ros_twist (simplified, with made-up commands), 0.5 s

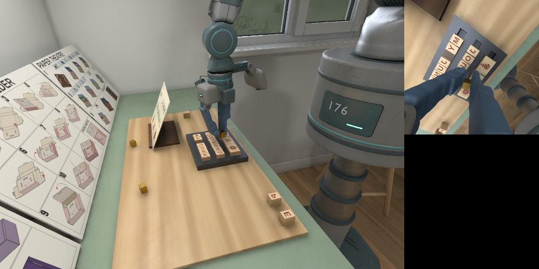R 438 -198 69, -3 1 -100, -100 2 3, 13. Base. Camera 768 242 381, -44 -74 -51, -84 53 -4

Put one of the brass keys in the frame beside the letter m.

twist: {linear: {x: 0.049, y: -0.169, z: -0.017}, angular: {x: 0.01, y: 0.06, z: -0.53}}
gripper: {position: 0.007}
cmd_vel: {linear: {x: 0.000, y: 0.000}, angular: {z: 0.000}}
